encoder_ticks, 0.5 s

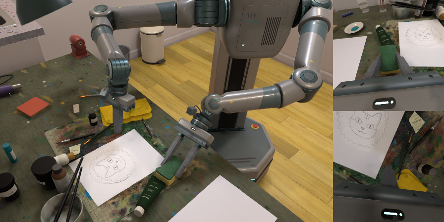R joints 114 95 -123 114 76 -77 59, 427 -616 17, 13 -10 -99, -62 -79 0, 0. L joints 71 -20 -93 66 29 -49 59, 637 -419 25, 56 -58 -60, -72 -70 0, 53. Torso joints 577. Camera 1224 -474 771, -77 5 -64, 6 100 0
3345,3131,646,3343,2910,1168,2721,0,2858,1823,990,2796,2377,1485,2718,53,577

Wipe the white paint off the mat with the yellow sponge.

3341,3130,640,3341,2906,1178,2722,0,2849,1852,991,2869,2352,1445,2744,51,576
